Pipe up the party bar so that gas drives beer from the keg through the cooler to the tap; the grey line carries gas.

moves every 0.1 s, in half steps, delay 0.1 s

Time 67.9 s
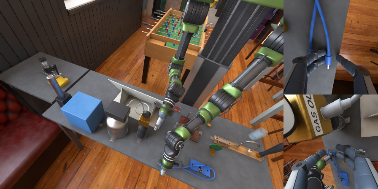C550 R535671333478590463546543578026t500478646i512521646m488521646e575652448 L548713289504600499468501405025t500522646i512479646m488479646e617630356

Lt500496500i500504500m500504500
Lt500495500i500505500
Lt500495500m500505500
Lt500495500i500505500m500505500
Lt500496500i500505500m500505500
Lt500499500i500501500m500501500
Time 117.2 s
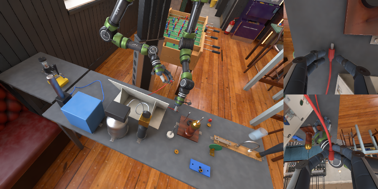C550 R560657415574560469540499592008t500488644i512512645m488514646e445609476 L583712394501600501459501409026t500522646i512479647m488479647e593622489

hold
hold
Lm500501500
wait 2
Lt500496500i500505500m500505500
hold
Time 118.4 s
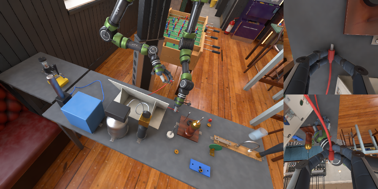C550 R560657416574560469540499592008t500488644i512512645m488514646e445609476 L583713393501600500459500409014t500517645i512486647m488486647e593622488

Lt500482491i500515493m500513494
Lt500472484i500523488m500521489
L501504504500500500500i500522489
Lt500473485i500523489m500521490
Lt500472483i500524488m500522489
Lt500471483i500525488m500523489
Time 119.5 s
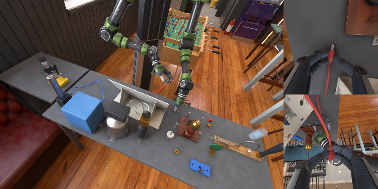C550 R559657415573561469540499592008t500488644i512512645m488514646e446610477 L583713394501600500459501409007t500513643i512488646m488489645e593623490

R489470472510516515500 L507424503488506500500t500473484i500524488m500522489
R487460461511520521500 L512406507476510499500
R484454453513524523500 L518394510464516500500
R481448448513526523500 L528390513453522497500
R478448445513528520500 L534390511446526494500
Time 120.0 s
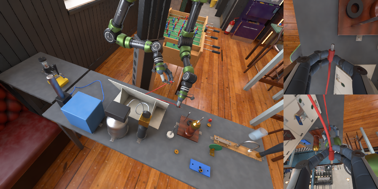C550 R556650406559572465553498585008t500488644i512512645m488514646e457615479 L585694394500599484453486413007t500513643i512488646m488489645e594624505

R477448443512528518500 L539388508447528489500
R476448442510528515500 L539382505454528487500
R475450443507528514500 L540378503464528485500
R476452444505526511500 L539378501473526484500
R475456447504524509500 L538378499481524481500
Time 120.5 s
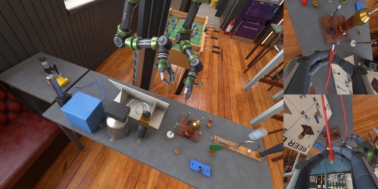C550 R551639393542582460569499572008t500488644i512512645m488514646e474621474 L594669395501588452434464434007t500513643i512488646m488489645e592623519

R476456449504522507500 L536380500488522482500
R478458452503522505500 L536382500494520483500
R479462457502520503500 L533388500498520482500
R482468462502518503500 L531396499501518483500
R483472466499514503500 L528404499502516484500
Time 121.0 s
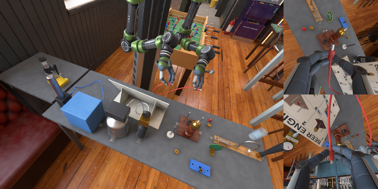C550 R546630382532584457580500560008t500488644i512512645m488514646e486623467 L602643394504583445420469448007t500513643i512488646m488489645e592624513

R484474472499512503500 L523414499501514487500
R487478477498510501500 L522424500501512487500
R488480482500510500500 L517436501502510489500
R490484485500508500500 L514446500502508492500
R492486488 L512456500501506494500
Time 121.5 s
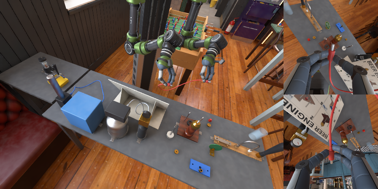C550 R543625376528585454585501553008t500488644i512512645m488514646e491624462 L607626393507583445413478456007t500513643i512488646m488489645e595624503

R495490492500504500500 L508466502501506494500
hold
L501490502
R498498501
hold
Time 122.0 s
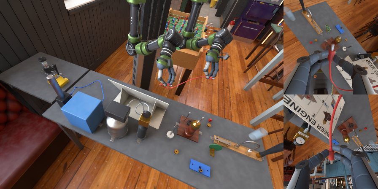C550 R542624374527585454586501551008t500488644i512512645m488514646e492624461 L608621393507584446411481459007t500513643i512488646m488489645e596624500

hold
hold
hold
B499499497
B497494487
B493488472
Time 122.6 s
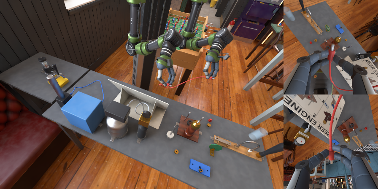C550 R540624374526585453587501550008t500488644i512512645m488514646e491624462 L607621392506584446410481460007t500513643i512488646m488489645e595624499

B489483458
B485478446
B483474437
B481471431
B480471428
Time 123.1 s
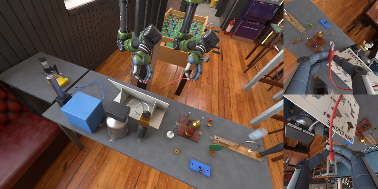C550 R498624379516585449595501531008t500488644i512512645m488514646e469624475 L567621383495584445404481479007t500513643i512488646m488489645e579624490

B480471428
B482473431
B483475437
B486478446
B489483458
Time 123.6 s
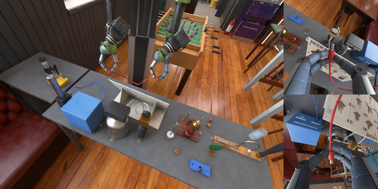C550 R453624396503585447600500506008t500488644i512512645m488514646e448624496 L520621383482584448402481503007t500513643i512488646m488489645e558624483

B493488472
R507500500501500502500 B496494486
hold
hold
R504498499
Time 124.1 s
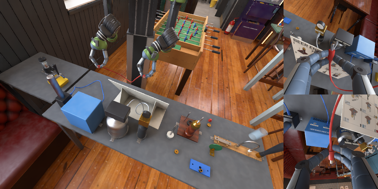C550 R444624401500585447600501501008t500488644i512512645m488514646e444624501 L511621384479584449402481509007t500513643i512488646m488489645e553624483

hold
hold
hold
hold
hold
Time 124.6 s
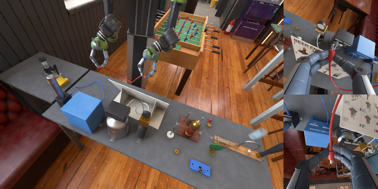C550 R444624401500585447600501501008t500488644i512512645m488514646e444624501 L511621385479584449402481509007t500513643i512488646m488489645e553624483

hold
R494524502500502500500 L490508495499502498500
R482554502501506497500 L476520489498504494500
R471584502502508496500 L459532484498508489500
R464602504501510494500 L450538478497508488500
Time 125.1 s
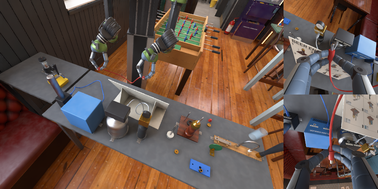C550 R442631401499585448600500498008t500488644i512512645m488514646e444624505 L508624382481584449402484511007t500513643i512488646m488489645e553624481

R459614503503510491500 L442544473497510485500
R458622501504512488500 L439546473496510483500
R457626500507510481500 L436550472497510481500
R456626498511510476500 L433552474497510478500
R454624499515508469500 L434554479497510473500
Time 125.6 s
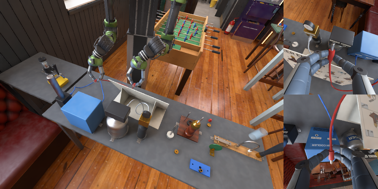C550 R433658401505587451599489490008t500488644i512512645m488514646e444623511 L494635376489585449402498518007t500513643i512488646m488489645e548623474

R456620498518508462500 L435554485498510471500
R457610497520506458500 L441554493498510468500
R462596496521504455500 L446552502501508468500
R466578496522502457500 L456546510500506471500
R472564497520500461500 L465542513500506474500
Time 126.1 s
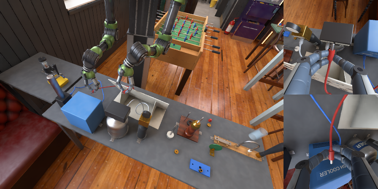C550 R424682400531588464590461483008t500488644i512512645m488514646e445624500 L482646374505586449405520524007t500513643i512488646m488489645e541621468

R477550498518500465500 L474536515499504477500
R482540498515500471500 L481530515500504481500
R486530500512500478500 L485522514500502486500
R490522499509500485500 L490518511501502490500
R496512501505500490500 L494512509500500493500
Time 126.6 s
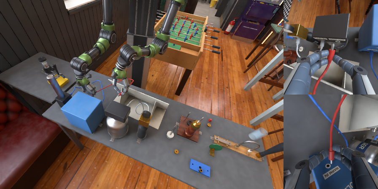C550 R420691399550583474580444477008t500488644i512512645m488514646e440623489 L478653376516584448410534527007t500512642i512487646m488488646e537620467

R498504501 L499506506
Lt500473484i500526486m500525487
hold
hold
hold
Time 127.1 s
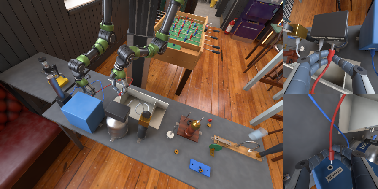C550 R420692399552582474579443477008t500488644i512512645m488514646e439623488 L477653377518584449411536527007t500511642i512487646m488487646e536619466

hold
hold
hold
hold
hold
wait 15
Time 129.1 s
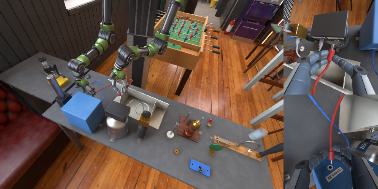C550 R420692399552582474579443477008t500488644i512512645m488514646e439623488 L477653377518584449411536527007t500511642i512487646m488487646e536619466

hold
hold
hold
hold
hold
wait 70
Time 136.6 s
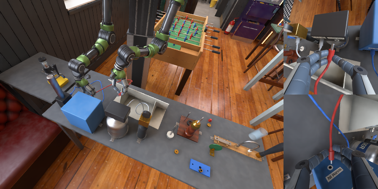C550 R420692399552582474579443477008t500488644i512512645m488514646e439623488 L477653377518584449411535527007t500511642i512487646m488487646e536619466

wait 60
L501504502502498499500
R502500499 L500510500505494497500
R501502497 L499516498508492495500
L498522497512490492500
R499502498 L498526497513488491500
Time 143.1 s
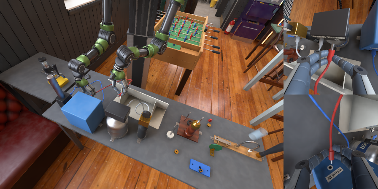C550 R420692399552582474579443477008t500488644i512512645m488514646e439623488 L477655377521585452411537526007t500511642i512487646m488487646e534618464

R498502497 L497526495514488488500
R499504496 L498528497514488488500
R501504497499500503500 L498524497512488490500
R502504499 L498524497511488491500
R500502500 L501520497509490492500
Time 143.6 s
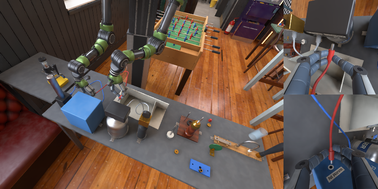C550 R420693398551582474579443477008t500488644i512512645m488514646e439623487 L477661376533587464412542522007t500511642i512487646m488487646e528615457

R502500499 L501518497509492492500
R501500497 L502514499507494493500
L500512500506494494500
L500510500
R501500502 L500506500502496499500
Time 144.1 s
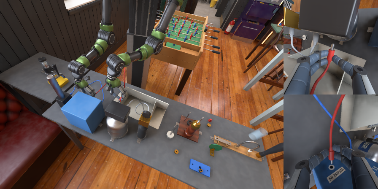C550 R419694397551582474579444477008t500488644i512512645m488514646e439623486 L476664375540587472413546520007t500511642i512487646m488487646e525612454

hold
hold
L504500502
hold
R503498501 L503500501
R501498494 L501500494499504498500
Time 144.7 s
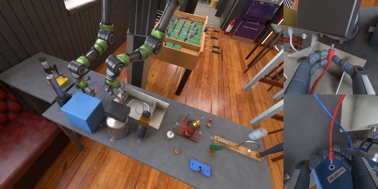C550 R419694397551582474579444477008t500488644i512512645m488514646e438623486 L476665375541587473413546519007t500511642i512487646m488487646e525612453

R498498489499500498500 L498500489
R496498486 L496500486497504499500
R496498486 L496500486497502499500
R496496486 L497500488
R498498489 L498498489
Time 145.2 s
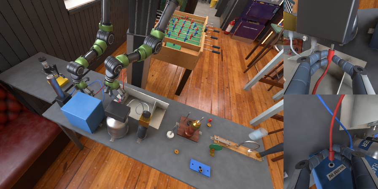C550 R418694394552582474579443477008t500488644i512512645m488514646e437622483 L475665372541587472414547521007t500511642i512487646m488487646e523610451

R497498492 L499498491
R497498492 L499498491
R497496492 L499498491
R499498491 L499498491
hold
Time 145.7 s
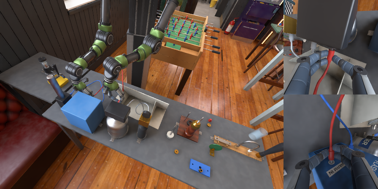C550 R417694392552582474579443477008t500488644i512512645m488514646e436622481 L474665370541587472414548521007t500511642i512487646m488487646e522609449

R499498496498500501500
L501500497
hold
hold
hold
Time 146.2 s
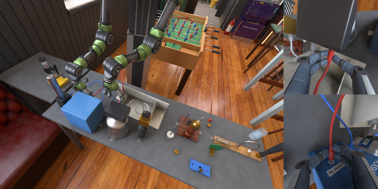C550 R417694392551582474579443477008t500488644i512512645m488514646e436621481 L474665370541587472414547521007t500511642i512487646m488487646e521608449

hold
R500498493 L500498493
R497498488 L498498489
R496498483 L496498483
R493496478 L495500482
R493498478 L494500480
R491496475 L494498476
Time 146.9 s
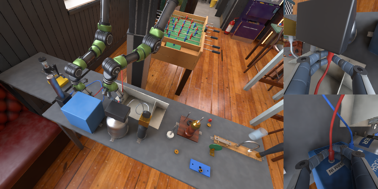C550 R417694391552582474579443477008t500488644i512512645m488514646e435621478 L474665368541587472415548521007t500511642i512487646m488487646e520607447

R490498471 L491498472
R490498466 L491498468
hold
L494500476
R490498471
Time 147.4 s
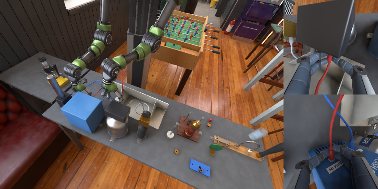C550 R416694390552582475579443477008t500488644i512512645m488514646e434620476 L473665367542587472415548521007t500511642i512487646m488487646e519605445

hold
hold
R491498472
R492500474
R492500469
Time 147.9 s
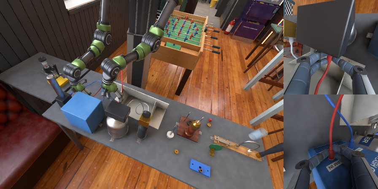C550 R416693389552582475579443477008t500488644i512512645m488514646e434620475 L473665367542587472415548521007t500511641i512487646m488487646e519605444

hold
R491500468
hold
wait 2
R495498482 L497500485
R500498493 L501500494
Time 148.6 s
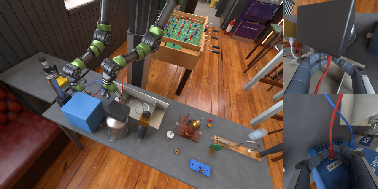C550 R416693389552582475579443477008t500488643i512512645m488514646e434620475 L473665367542587472415548521007t500511641i512487646m488487646e519605444

R503500501 L504500502
R506500506 L507500507
R506500506 L507500507
R506498506
hold
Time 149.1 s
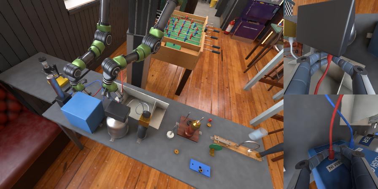C550 R416693389551582474579443477008t500488643i512512645m488514646e435621478 L473665367541587471414547521007t500511642i512487646m488487646e520607447

hold
hold
Rt500519490i500485493m500483492 Lt500476487i500524488m500523489
Rt500506497i500496498m500495497 Lt500491496i500510494m500509495
Rt500490501i500509501m500508500 Lt500509503i500493500m500493500
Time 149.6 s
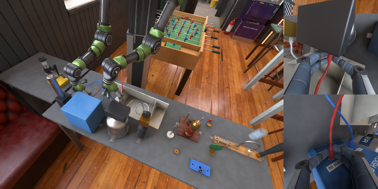C550 R416693389551582473579443477008t500488644i512512645m488514646e435621479 L473665367541587471414547521007t500511642i512487646m488487646e521608447

Rt500485502i500514501m500512501 Lt500516504i500488500m500487501
Rt500484502i500515501m500513501 Lt500517504i500486501m500486501
Rt500491501i500508500m500508500 Lt500511502i500491501m500490501
Rt500497500i500503500m500503500 L501500502t500503500i500497500m500496500
R500500500
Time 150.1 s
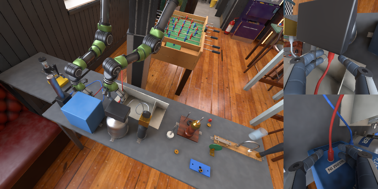C550 R417693390551582473579443477037t500472645i512526646m488526646e436621479 L474665368541587471414547521037t500528646i512474647m488473647e521608448

R497488507499500503500t500501500 L497486507499500503500m500501500
R488464518499500506500 L495462518499502506500
R489438531495504515500 L501438528497504517500
R501416538490508528500 L519420533490508533500
R520406542485514543500 L547412536486510548500
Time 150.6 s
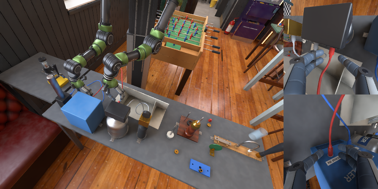C550 R414685393544585470583449477037t500473645i512527646m488526647e439623486 L473657371532589468411540522036t500527645i512474646m488474646e525612452

R539398541482516553500 L573408536483512559500
R547396539480516554500 L588410540482512560500
R546396537480514546500 L592414545483512551500
R536402534484512537500 L585420550486510540500
R528410532487510528500 L573428550489506531500
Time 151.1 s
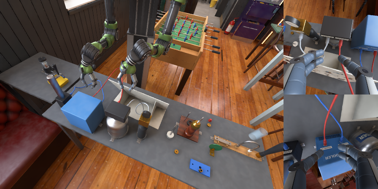C550 R422663401508589456593478472036t500473645i512527646m488526647e445624506 L489638380493590456404505527036t500527645i512474646m488474646e545622470

R521422529490508521500 L563438549491504523500
R517430527494506516500 L557446547495504518500
R516440525494506513500 L551454541496502512500
R514448522495504510500 L543462536497502509500
R511458517495504508500 L534470530497500507500
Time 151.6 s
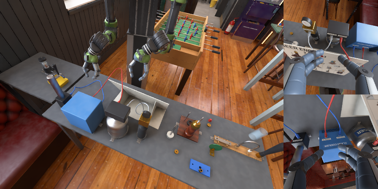C550 R425648407494587450594488468036t500473645i512527646m488526647e444623511 L501626389479585452405493530036t500527645i512474646m488474646e552624481

R509468513 L528476525499500506500
R504478509499502503500 L518482517
L508490509499500503500
hold
R501498502
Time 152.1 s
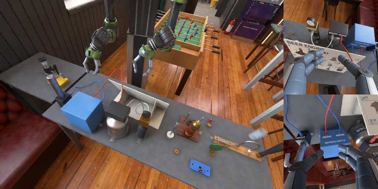C550 R426644408491586450594490467036t500473645i512527646m488526647e444623512 L505623392477584452405491530036t500527645i512474646m488474646e553624484

hold
hold
hold
hold
hold
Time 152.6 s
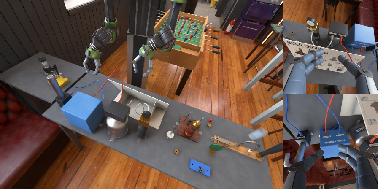C550 R426644408491586450594490467036t500473645i512527646m488526647e444623512 L505623392477584452405491530036t500527645i512474646m488474646e553624484

hold
hold
hold
hold
hold
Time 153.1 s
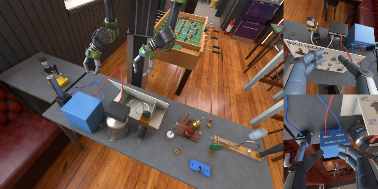C550 R426644408491586450594490467036t500473645i512527646m488526647e444623512 L505623392477584452405491530036t500527645i512474646m488474646e553624484

done
